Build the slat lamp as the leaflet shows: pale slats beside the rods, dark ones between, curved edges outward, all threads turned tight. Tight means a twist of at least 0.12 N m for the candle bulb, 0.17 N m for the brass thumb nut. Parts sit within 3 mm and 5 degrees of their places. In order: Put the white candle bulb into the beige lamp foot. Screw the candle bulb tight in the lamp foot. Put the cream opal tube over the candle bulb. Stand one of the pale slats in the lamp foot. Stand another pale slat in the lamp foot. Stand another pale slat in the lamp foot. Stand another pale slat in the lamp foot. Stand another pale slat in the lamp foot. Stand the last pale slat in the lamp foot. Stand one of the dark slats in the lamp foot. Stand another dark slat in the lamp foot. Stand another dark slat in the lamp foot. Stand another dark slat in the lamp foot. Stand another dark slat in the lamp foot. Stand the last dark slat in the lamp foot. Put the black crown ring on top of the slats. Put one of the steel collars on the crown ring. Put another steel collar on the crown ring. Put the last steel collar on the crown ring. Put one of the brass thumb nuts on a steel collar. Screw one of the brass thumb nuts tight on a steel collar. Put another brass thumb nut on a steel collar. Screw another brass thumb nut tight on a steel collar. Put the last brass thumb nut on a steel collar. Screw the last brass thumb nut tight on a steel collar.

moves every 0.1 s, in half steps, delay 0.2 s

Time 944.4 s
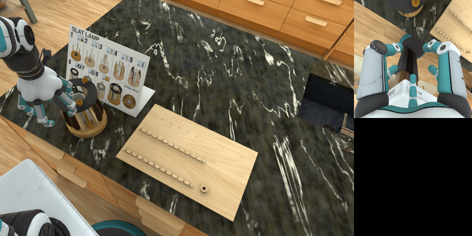C557 R417647350500600500563500422080t500452647i545485647m528539647r472538647l455485647e432533263

done
